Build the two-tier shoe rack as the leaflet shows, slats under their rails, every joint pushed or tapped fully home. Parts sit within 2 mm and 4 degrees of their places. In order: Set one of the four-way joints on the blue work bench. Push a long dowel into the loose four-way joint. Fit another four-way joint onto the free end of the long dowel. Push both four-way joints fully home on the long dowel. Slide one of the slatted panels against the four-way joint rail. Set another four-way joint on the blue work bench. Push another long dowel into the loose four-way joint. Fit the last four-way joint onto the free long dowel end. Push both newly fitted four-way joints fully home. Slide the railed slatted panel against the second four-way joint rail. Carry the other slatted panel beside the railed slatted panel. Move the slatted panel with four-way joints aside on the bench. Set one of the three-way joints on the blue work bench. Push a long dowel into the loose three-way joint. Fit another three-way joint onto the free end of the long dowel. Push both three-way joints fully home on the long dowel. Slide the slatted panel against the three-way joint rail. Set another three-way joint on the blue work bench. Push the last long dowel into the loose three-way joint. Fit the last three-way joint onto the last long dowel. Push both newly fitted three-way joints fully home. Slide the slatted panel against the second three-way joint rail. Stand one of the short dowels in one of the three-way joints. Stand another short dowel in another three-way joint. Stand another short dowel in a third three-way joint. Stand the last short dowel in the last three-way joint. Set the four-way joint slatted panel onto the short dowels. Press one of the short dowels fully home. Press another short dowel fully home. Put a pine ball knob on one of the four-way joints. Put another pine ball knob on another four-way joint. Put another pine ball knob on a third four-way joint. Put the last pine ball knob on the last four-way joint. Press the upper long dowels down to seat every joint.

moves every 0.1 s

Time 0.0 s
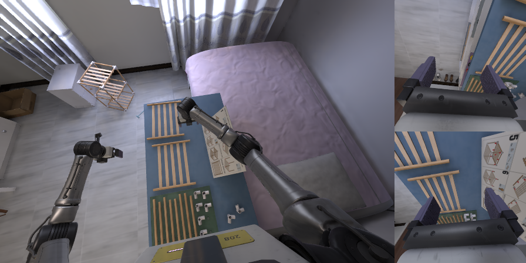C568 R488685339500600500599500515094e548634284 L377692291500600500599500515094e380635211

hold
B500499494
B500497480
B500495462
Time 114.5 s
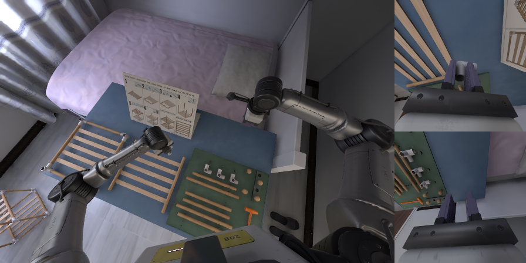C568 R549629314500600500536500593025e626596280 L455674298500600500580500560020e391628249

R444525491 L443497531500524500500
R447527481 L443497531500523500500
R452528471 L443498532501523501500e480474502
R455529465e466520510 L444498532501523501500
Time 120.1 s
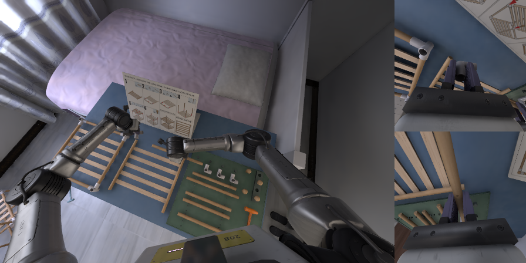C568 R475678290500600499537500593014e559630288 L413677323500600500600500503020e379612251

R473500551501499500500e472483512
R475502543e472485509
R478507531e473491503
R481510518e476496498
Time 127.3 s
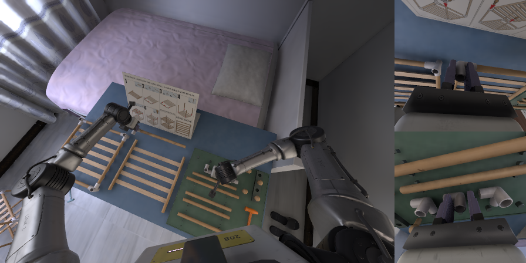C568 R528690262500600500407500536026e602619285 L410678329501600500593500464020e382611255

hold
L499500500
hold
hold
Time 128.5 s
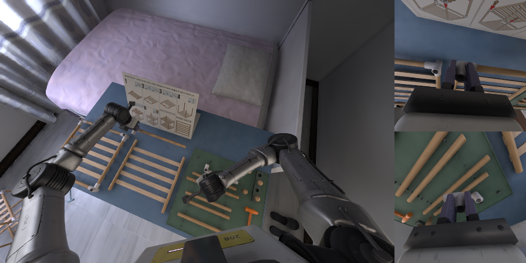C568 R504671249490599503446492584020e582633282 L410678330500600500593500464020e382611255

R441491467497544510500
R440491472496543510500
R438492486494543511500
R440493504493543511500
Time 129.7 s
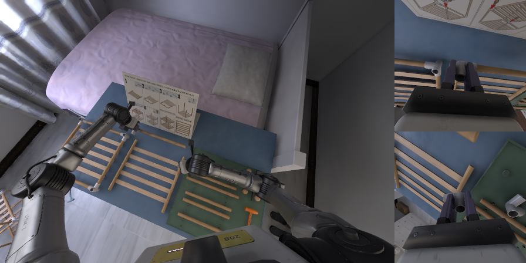C568 R485674278459590514590538520020e578656244 L410678329501600500593499464020e382611255

R537515547486535513500
R528516541487530511500e516499487
R512519529491520507500
R498519517496511504500
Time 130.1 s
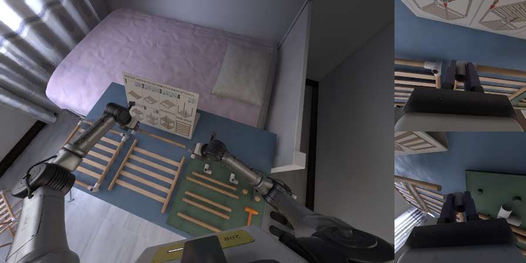C568 R497681294452586518581551473020e583656238 L410678330501600500593499464020e382611255

R493512507
R497504502500501501500
hold
hold
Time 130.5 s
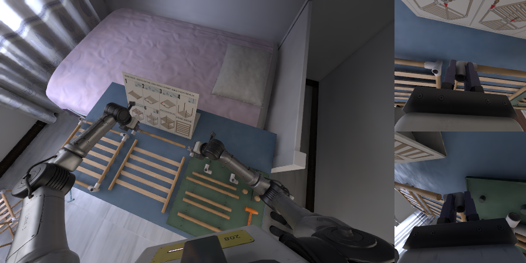C568 R495685296451585519579553469020e582657237 L410678329501600500593500464020e382611255

hold
hold
R500500500
hold
hold
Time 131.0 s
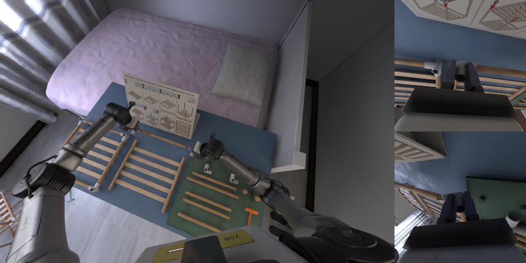C568 R495685296450585519579553469020e582657237 L410678329501600500593500464020e382611255

R492502503
R486503504
R488502504
R496500502501500500500
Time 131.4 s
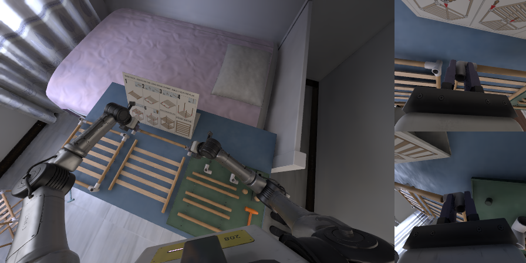C568 R491685297450585518579553469020e578657239 L410678330500600500593500464020e382611255

R501496500
R501493499500500498500
R499492500497500492500
R497492501495500486500
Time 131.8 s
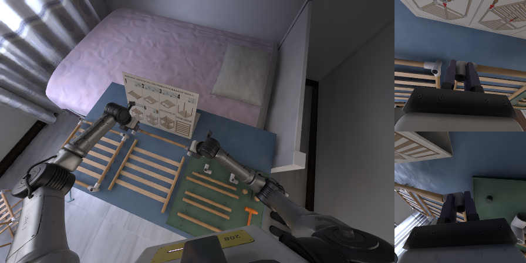C568 R491683297455587518582548469020e576657241 L410678329501600500593499464020e382611256

R497492502494500483500
R498493501493500483500
R498494501493500483500
R497495501494500482500
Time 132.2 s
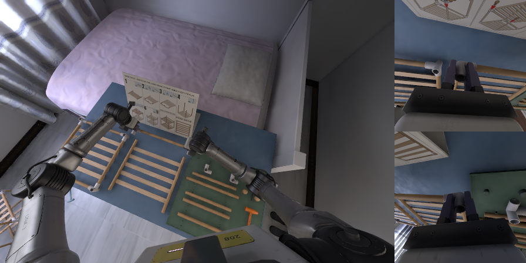C568 R491680298478597508591523465020e567656250 L410678330500600500593500464020e382611255

R496495501494500482500
R495496501494500484500 L500500500
R495502502496500490500 L501506500
R494510503499500496500 L501512500500499499500
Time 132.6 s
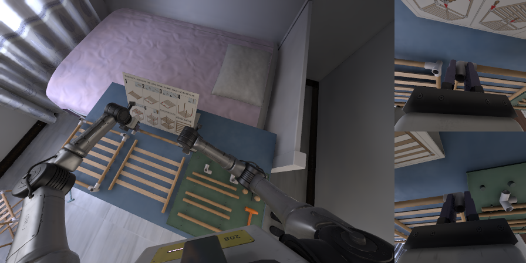C568 R489679298500600500593500464020e557653257 L410679330500600500593500464020e382611256

R494514503 L502515499
R493516502 L501516499499500499500
R494520502 L501520499
R497523501 L502524499
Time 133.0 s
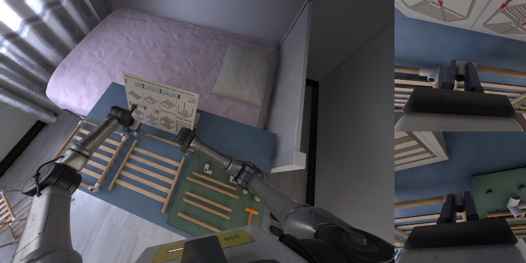C568 R486687300501600500593499464020e555653257 L410686329501600499594498465020e385615256

R499518500e501500500 L503519499e506505502
R499510500 L503511499
R498503502
L502501500
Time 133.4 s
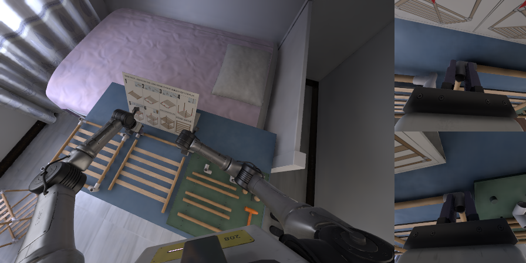C568 R486692300501600500593499464020e555653257 L410692329501600499594499465020e387616257

hold
hold
R498500500500500500520 L503500499500500500520
hold
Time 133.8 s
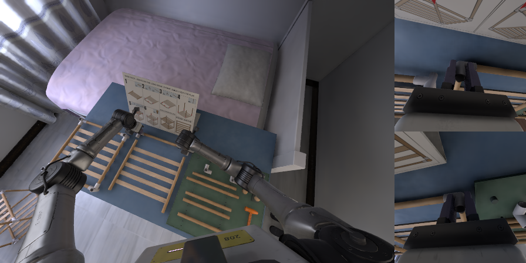C568 R486692300501600500593499464020e555653257 L410692329501600500594499465020e387616257

hold
hold
hold
hold
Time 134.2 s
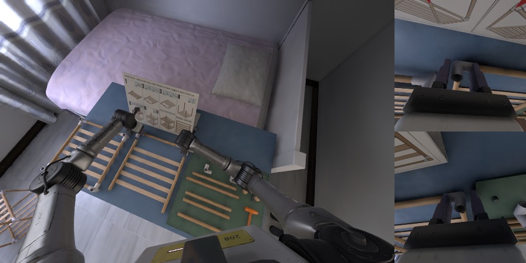C568 R486692300501600500593499464040e555653257 L411692329501600499594499465040e387616257

R500500500500500501520 L500500500500500499520
R499500501502500505500 L501500500498500494500
R498501501503500510500 L502500499496500490500
R497501501504500513500 L503500498496500488500
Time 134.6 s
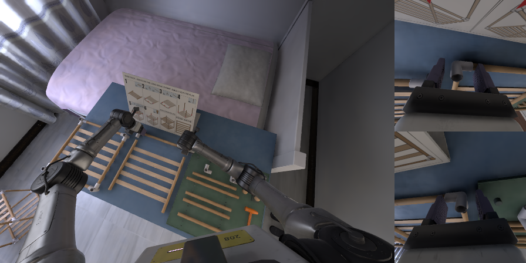C568 R485692300491600503593510464060e557654255 L411692329511599495593488465060e388617257

R497501502505500513500 L503501498496500487500
R496500501505500513500 L502501499496500487500
R496501501504500512500 L502500499496500488500
R495501502503500507500 L505500498497500493500
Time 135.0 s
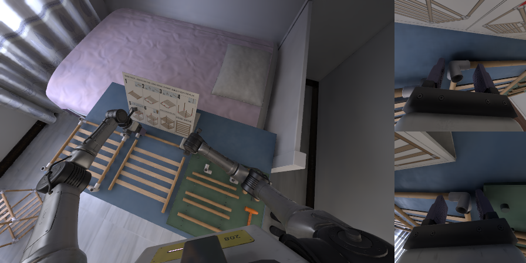C568 R483693301474596510590528466060e562656250 L412692328528595489589470466060e390618257

R493501503 L508501497
R490500503 L509500497
R490500503 L508500497500500500500
R489500503500500501500 L512500496
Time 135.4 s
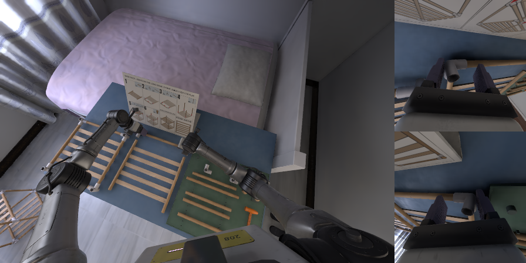C568 R481693302475596510590527466062e560656251 L414692327528596490590470467062e389619257

R486500504 L516502495
R484499505 L520502494
R482499505501500504507 L522502494499501497507
R484498504 L519502495
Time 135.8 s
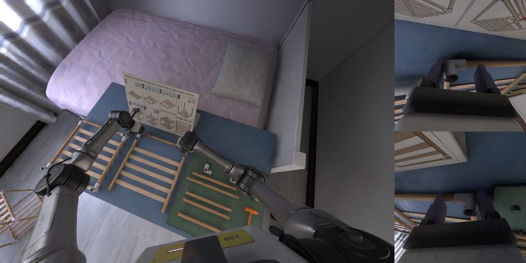C568 R479693303478597508591524465064e557655253 L416692326525596491591474467064e388619256

hold
R486498503
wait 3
R491498501 L512503498
R497498499 L505503500
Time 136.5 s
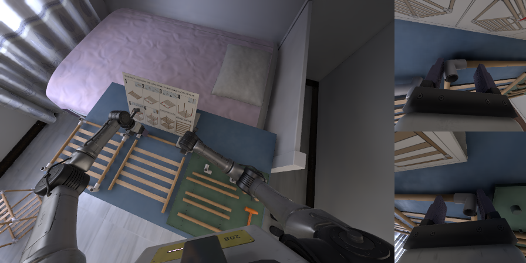C568 R479693302477597509591525466063e557655252 L416692326525596491590473467063e389619256

R502498498 L500503502
R506499497 L495502503
L494501503
R503501499
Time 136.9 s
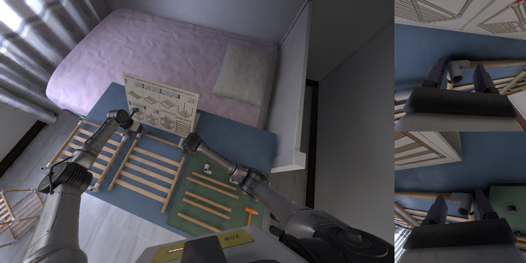C568 R481693301473596510589529466060e561656250 L414693328529595489589469467060e390619257

hold
hold
hold
R501487499 L498487500
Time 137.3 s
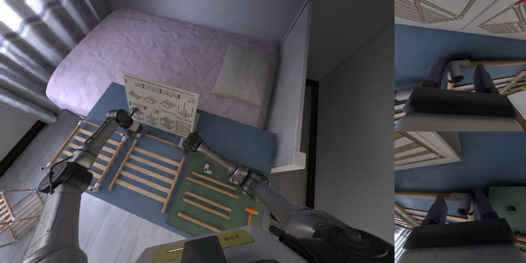C568 R481693301473596510589529466060e561656250 L414692328529595489589469467060e390619257

R502472499500499499480 L497473499500501500524
R499461501502492498500e501493518 L499464491502507500500e475483488
R493457503504484496500 L504464479505514501500
R479462508505472492500 L512475462508524502500
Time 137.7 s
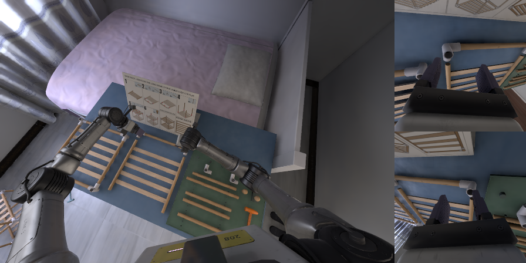C568 R480676302475596510595526482044e561653257 L414677322526596490584472452078e381613252

R464471513506462490500 L519488448510532503500
R454482517506457489500 L522497442511537504500
R450492518505456489500 L523499441510538504500
R449498518503456490500 L524500441509538504500
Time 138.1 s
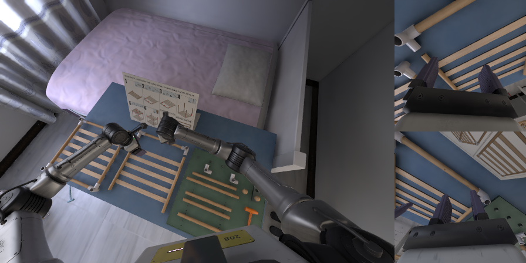C568 R460670310487599505589509544040e544640276 L423676297516599494548487413084e370610238

R450502518502456491500 L523500441508538505500
R454507516501459492500 L523500442506538505500
R460512514500463493500 L522500444505536505500e493496486
R470517511499471495500 L521500449504533505500e496498490
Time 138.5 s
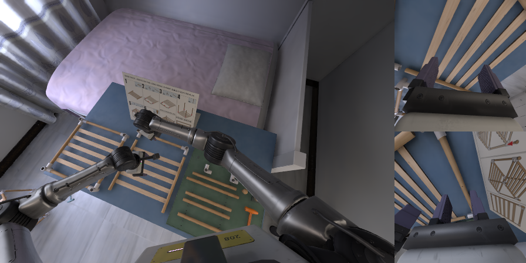C568 R442673317498600501550501586040e520622283 L432675273506600498496498400084e365608229

R480519507499478497500 L518501454503530505500
R491514503500488498500 L515504464502524504500
R497506501 L511508475501517503500
L506506487500509501500
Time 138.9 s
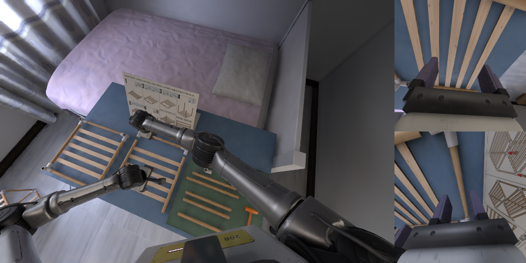C568 R438678318501600500537500593040e508615280 L437678259500600500465500406084e365610226

R500500501500500501500 L502502496
hold
hold
hold
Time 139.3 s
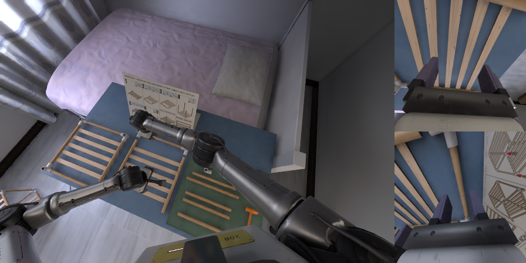C568 R438678318500600500537500593040e509616280 L437678258500600500464500407084e365610226

hold
hold
R509510496500500500488 L491511504
R518520493 L482522507
R524525491 L478527507
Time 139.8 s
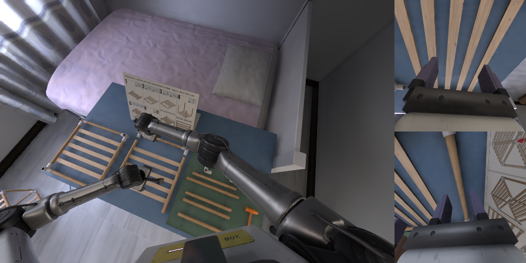C568 R443683316500600500537500593040e513620280 L433684260500600500464500407084e364610225

R521524492 L480527507
R513525495 L486526505
R504524498 L495525502
R500520500 L499520500
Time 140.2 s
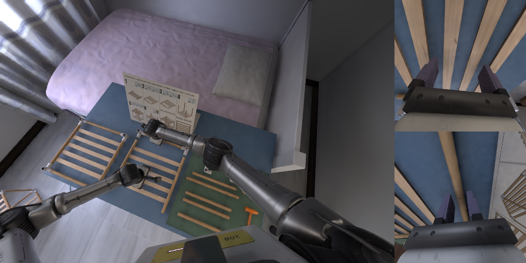C568 R448693314500600500537500593028e518626278 L428695262500600500464500407084e365612223

R500514500 L500514500
R500507500 L500507500
R500502500501500500472 L500502500500500500460
R500501501 L500502500500500500460
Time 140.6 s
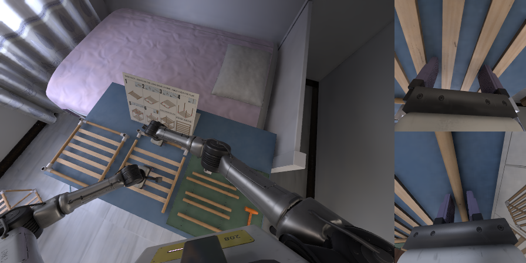C568 R448696314500600500537500593028e516626277 L428697262500600500464500407084e366614224

L500503500500500500460
R500501500
L500503499500500500460
L500503498500500500460
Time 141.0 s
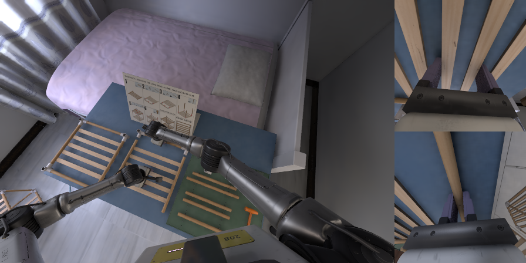C568 R448697315500600501537500593014e516626277 L428697262500600500464500407071e366614224

L501503498500500500490
L501503498500500500490
L501503498500500500490
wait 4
R501500499
hold
hold
L500501498
L500498499499500500500
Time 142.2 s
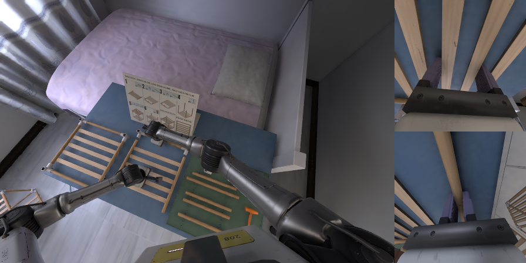C568 R448697314500600501537500593014e516626277 L428697262500600500464500407070e366614224

L500491501495500502500
L500483504490500504500
L500479507488501504500
L501478507487501504500
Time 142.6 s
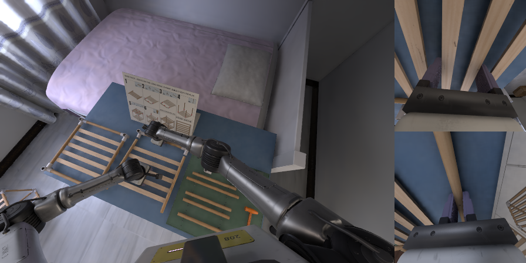C568 R448697314500600501537500593014e516626277 L428692263495599488464487408070e367613228

L501479507487500505500
L501480507489500504500
L500488505493501502500
hold
